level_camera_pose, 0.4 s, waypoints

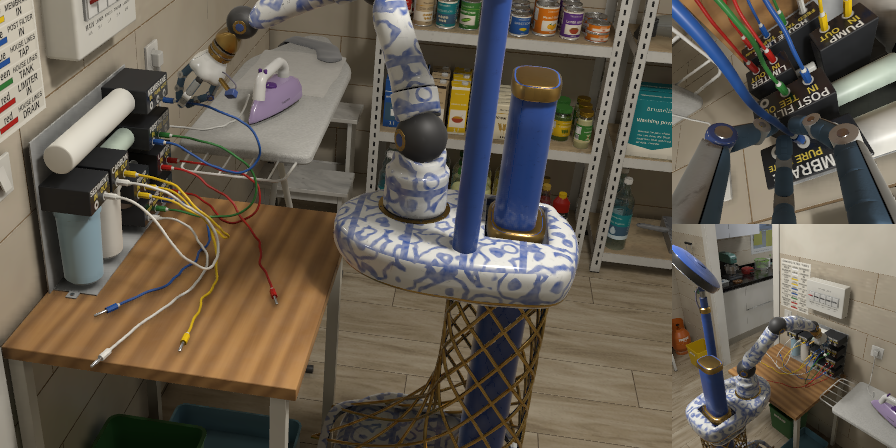R -328 767 1981, -57 81 12, -78 -50 -38, 11, tips 0 -13 146, 12 7 145, -13 7 146. Base. Camera 1075, 2 48 88, 100 -4 0
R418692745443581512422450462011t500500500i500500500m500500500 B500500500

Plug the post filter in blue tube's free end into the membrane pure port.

R418692745440579511424448461000t500513493i484490490m517490490
